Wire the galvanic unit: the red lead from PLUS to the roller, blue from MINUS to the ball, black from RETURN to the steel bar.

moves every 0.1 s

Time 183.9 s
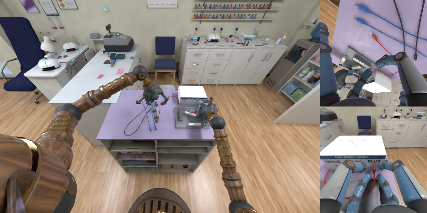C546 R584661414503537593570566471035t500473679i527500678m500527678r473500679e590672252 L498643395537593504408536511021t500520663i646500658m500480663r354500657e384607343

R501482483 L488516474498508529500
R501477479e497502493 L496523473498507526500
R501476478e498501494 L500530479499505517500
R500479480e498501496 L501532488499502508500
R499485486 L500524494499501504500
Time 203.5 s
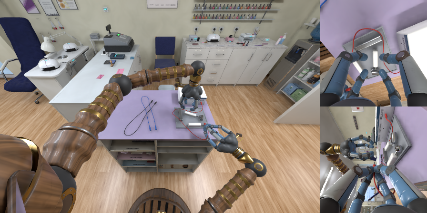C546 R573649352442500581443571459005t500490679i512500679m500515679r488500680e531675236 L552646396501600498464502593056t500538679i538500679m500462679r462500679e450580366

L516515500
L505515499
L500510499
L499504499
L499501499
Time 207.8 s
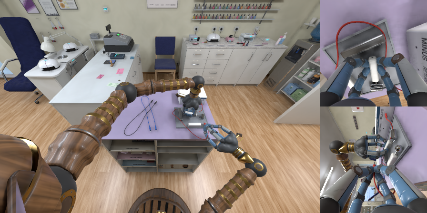C546 R572649352442500581443571459005t500490679i512500679m500515679r488500680e531675236 L554667396499600500463499593023t500523676i519491675m505480675r480507675e455590364

Li479524487r521481487
hold
Lt501482489i479524486m488520487r521479486
L499498500
L499496500t501482489m486520487r521477485
L499494499
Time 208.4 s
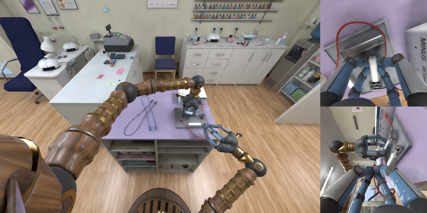C546 R572649352442500581443571459005t500490679i512500679m500515679r488500680e531675236 L553666397499600500463499593024t500523676i519491675m505480675r480507675e455590364

L499491498
L500484499t501482490m485521487r522478485
L500478499500502500500
L500476498500512500500t501482489m484521486
L500477498499524500500
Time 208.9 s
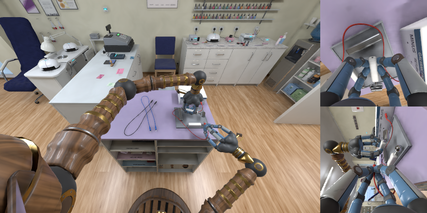C546 R572649352442500581443571459005t500490679i512500679m500515679r488500680e531675236 L554659396499600501466499594024t500523677i519491675m505480675r480507675e454585365

L500481498499531500500t501482489m483521486
L500486498500535500500
L500489498500536500500t501482489m482521486
L500489498499536499500t501482489m481521486
L500490498499536499500t501482489i480525487
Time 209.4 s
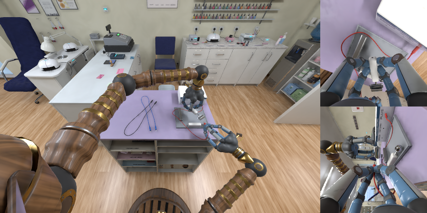C546 R572649352442500581443571459005t500490679i512500679m500515679r488500680e531675236 L554650396500600500536500593024t500523676i519491675m505480675r480507675e454579366

L500491498500536500500t502482489m481521486
L501491497500536500500t502482489m480521486e504496500
L502490497500536500500t502482489e502498499
L502491496500536500500t502482489
L502492495500536500500t502482489
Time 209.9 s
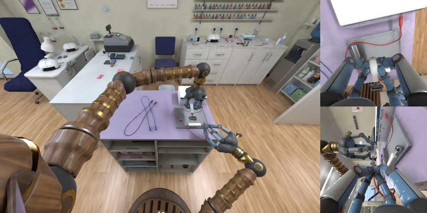C546 R572650352442500581443571459005t500490679i512500679m500515679r488500680e531675236 L555646395499600500588500548024t500523676i519491675m504480675r480507675e455576366

L503493494500536500500t502481489
L504493493499536500500t502481489
L505494493499536500500t502481489
L505495493500536500500t502481489
L504496493500536499500t502481489
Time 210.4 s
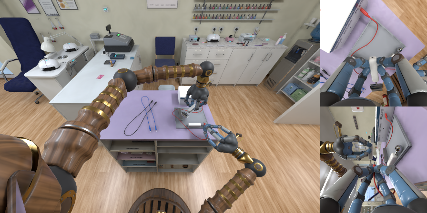C546 R572650352442500581443571459005t500490679i512500679m500515679r488500680e531675236 L558643391499600500598501479024t500523676i519491675m504479675r480507675e457573366

L504497493500536499500t502481489
L504498492500536500500t502481488
L505498492500536500500t502481488e507503499
L506499492500536500500t502481488
L505499492500536500500t502481488
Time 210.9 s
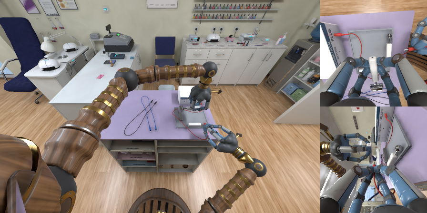C546 R573649352442500581443571459005t500490679i512500679m500515679r488500680e531675236 L561642388500600500561500420024t500523676i519491675m504479675r480507675e459572366

L505499492500536500500t502481488
L505499492500536500500t502481488
L505499492500536500500t502481488
L505500493500536500500t502481488
L505500493500535500500t502481488
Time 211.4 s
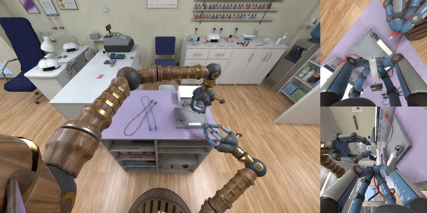C546 R572649352442500581443571459005t500490679i512500679m500515679r488500680e531675236 L565642384500600500494500400024t500523676i519491675m504479675r480507675e462571365

R499499498 L505501492500534500500t502481488
R499499494 L505502491500531500500t502481488
R499499491 L505503492500527500500t502481488
R499499493 L504504493500521500500t502481488
R499500498499499500500 L503506494500515500500t502481488i479525486
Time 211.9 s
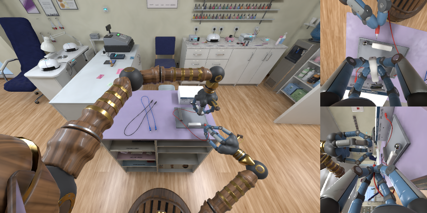C546 R572649349442500582443571459005t500490679i512500679m500515679r488500680e529674236 L568644380500600500442500418024t500523676i519491675m504479675r480507675e465571365

R498500504 L502506496501508500500t502481488
R498499508500500500500 L501504497501503500500t502480488
R498499505 L500501497500501500500t502480488
R499499501 L499499498t502480488
R499499499 Lt502480488r521478486
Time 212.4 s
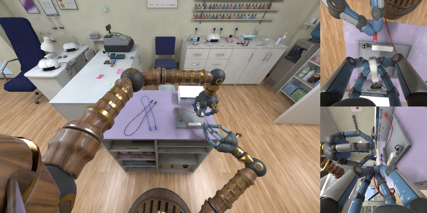C546 R572649352442500581443571459005t500490679i512500679m500515679r488500680e531675236 L569647379500600500436500423024t500523676i519491675m504479675r480507675e466572364

Lt502480487
Lt502480487
Lt502480487
R499499500 Lt503480487
R501498504500498500500 Lt503480487
R504496509500496500500 Lt503480487
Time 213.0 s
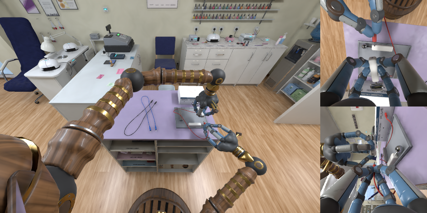C546 R573649353440500580444571457005t500491679i512500679m500515679r488500680e533675236 L569647379500600500436500423024t500523676i519491675m504479675r480507675e466572365

R506495514500495500500 Lt503480487
R506496516500494500500 Lt503480487
R504497511500496500500 Lt503480487
R500498505t500510495i487500493m500486492r515500491 L499498499500501500500t503480487
R498498501500500500500m500485492r516500491 L498498499t503480487
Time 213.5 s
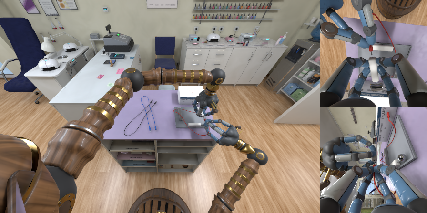C546 R575648359434500575447570453005t500491679i512500679m500515679r488500680e547678238 L569647379500600500435500424024t500523676i519491675m504479675r480507675e465572364

Ri486500492 Lt503480487
Rt500510494 Lt503480487
R499500499 Lt503480487
R499500500501500500500 Lt503480487
R498499501501501500500 Lt503480487
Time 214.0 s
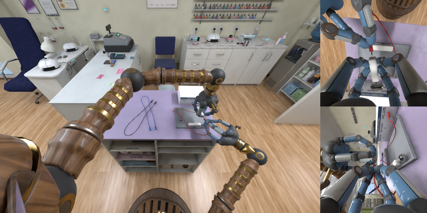C546 R575648360434500575447571454005t500491679i512500679m500515679r488500680e548678238 L569647379500600500435500424024t500523676i519491675m504479675r480507675e465572364

R498498502502501500500 Lt503480487
R498498501t500508496i490500494m500488494r513500493 Lt503480487
R498499501 Lt503480487
R498499502 Lt503480487
R498499502 Lt503480487
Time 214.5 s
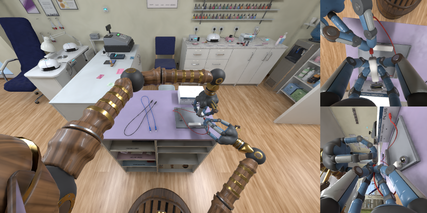C546 R574647361435499576446571455005t500491679i512500678m500515680r488500680e548678238 L569647379500600500435500424024t500523676i519491675m504479675r480507675e466572364

R498500502 Lt503480487m480522485
R498500502 Lt503480487
R498499502 Lt503480487
R498499502 Lt503480487
Lt503480487
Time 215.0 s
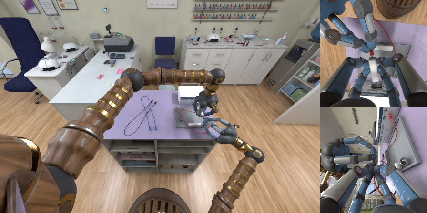C546 R574647363435499576446571455005t500491679i512500678m500515680r488500680e549678238 L569647379500600500435500424024t500523676i518491675m504479675r480507675e465572364

Rt500509494i488500493m500486492r515500491 Lt503480487
R499499500500501500500t500510494i487500493m500485492r516500491 Lt503480487
Rt500511493i485500491m500483490r518500489 Lt503480487
R498499501 Lt503480487
R498499502500500500500 Lt503480487
R498499504 Lt503480487r522478485
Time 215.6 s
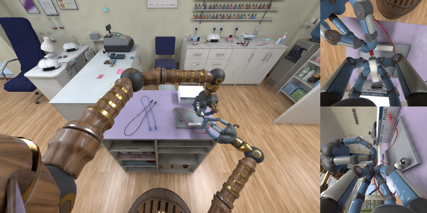C546 R574647363435499576446571455004t500491679i511500678m500515679r488500680e549678238 L569647379500600500435500424024t500523676i518491675m504479675r480507675e465572364

R497499505 Lt503480487
R497499505 Lt503480487m481522485
R498499505 Lt503480487
R497499506 Lt503480487
R497499507 Lt503480488
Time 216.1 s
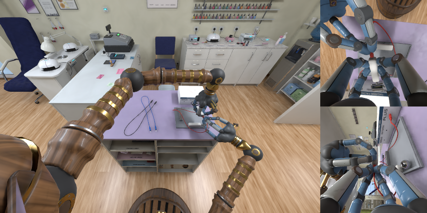C546 R573647365435499576446571455004t500491679i511501678m500515679r488500680e550678239 L568647380499600501435500424024t500522676i518490675m503479676r479507675e465572364

R497499507 Lt503480488
R496500507 Lt503481488i481526487m482523485
R495500508 Lt503481488
R496499507 Lt503481487
R496499505 Lt503481487m483524484
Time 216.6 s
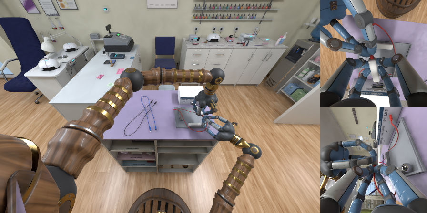C546 R573647367435499576446571455004t500491679i511501678m500515679r488500680e552678239 L568647380499600501436500424024t500522676i517489674m502478676r479507676e465572364

Lt503481488
Lt500485492i479511487m498524486r524493486
R497499499
R498499494
R499499491
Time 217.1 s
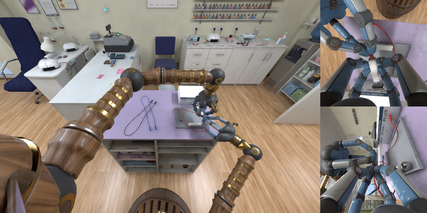C546 R574647365435499576446571455004t500491679i511500678m500515679r488500679e551678239 L568647379499600500435500424023t500522676i517489674m504479675r480508675e465572364

R499499491
R499499494 Lt500483490m495522486r521490487
Rt500510495i487500493m500485492r516500491
Rt500511494i485500492m499484491r517500490
hold
Li478511486m494521487
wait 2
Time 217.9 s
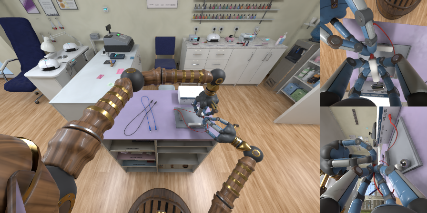C546 R574648364436499576446571455004t500490679i512500679m500514679r489499680e549678238 L569647378500600500435499424023t500523677i518489675m504480675r480509675e466572364

R498498504
R497498510500499500500
R497499509
R496500506 Li479513487m494522487r521489487
hold
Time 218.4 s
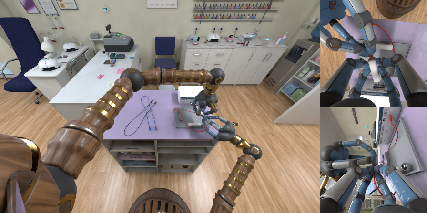C546 R574648367435499576446571455004t500491679i511500678m500515679r488500680e552678239 L568647380499600500435500424023t500522676i516488674m502479676r479509675e465572364

R496499501
R498498496
R499498491 Li480515487r522488487
R499499493
hold
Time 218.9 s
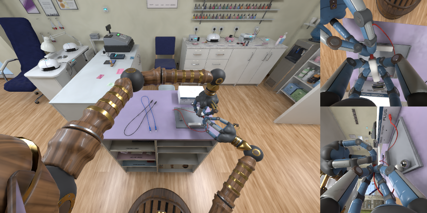C546 R574647365435499576446571455004t500491679i511500679m500514679r488499680e550678238 L569647378500600500435499424023t500522676i517489674m503479675r480509675e465572364

hold
Ri486500491m500484491r517501490
Rt500504496i493500494m500491494r509501493 Lt501482489m493521487r521487487
Rt500491499i506500498m500503497r495501497
Rt500484501i514500500m500512499r486501499
Rt500483501i515501502m499513501r484501501
Rt500490500i512501502
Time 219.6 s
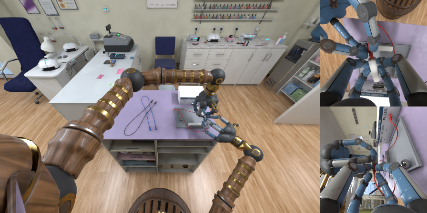C546 R574647364435499576446571455022t500479679i520500677m501520677r481500677e550678238 L569647379500600500435500424023t500522676i517489674m503479675r480509675e465572364

Ri505500501r495500501
Rt500499500 Lt501482489i479516486r521486487
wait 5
Lt501482488i479517486m492521487r521485487
hold
Rt500499501
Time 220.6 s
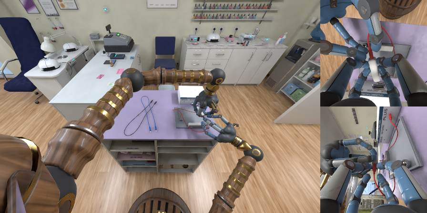C546 R574647364435499576446571455034t500473679i527500679m500527679r473500679e550678238 L569647379500600500435500424023t500522676i517489674m503479675r480508675e465572364

hold
R500499498
R502499497 Lt501482489r521484487
R506499495
R511500492t500499500
